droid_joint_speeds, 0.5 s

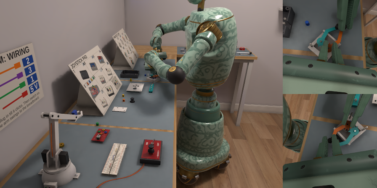R joints 80 46 -96 129 -112 58 -45, 319 -42 869, -17 58 -79, 95 30 1, 12. L joints 56 41 -70 119 -116 69 -56, 362 16 861, -14 -69 -71, -98 20 0, 12. Torso joints 282. Base. Camera 416 1451 1372, 3 -90 -43, -100 -3 -1

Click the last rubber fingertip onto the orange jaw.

[0.00, 0.00, 0.00, 0.00, 0.00, 0.00, 0.00, 1.00, -0.01, -0.01, -0.01, -0.02, -0.01, -0.01, -0.01, 0.89, 0.000, 0.000, 0.000, 0.000]
